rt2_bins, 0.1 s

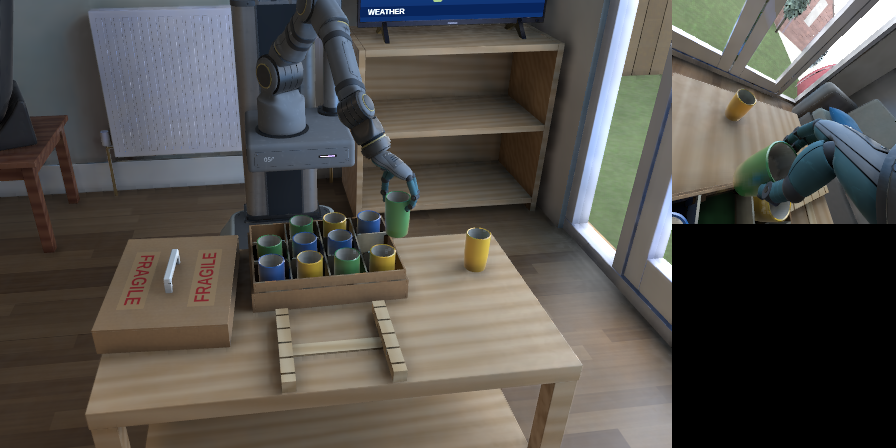R 537 220 630, 0 1 -100, 70 72 1, 47, tips 13 8 105, 18 67 105, 3 67 105. Base. Camera 1703 -87 1256, -86 13 -49, 14 99 0

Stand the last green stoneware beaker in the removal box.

0 125 121 129 128 128 128 154 128 128 128 128 128 128 128 128 128 128 128 128
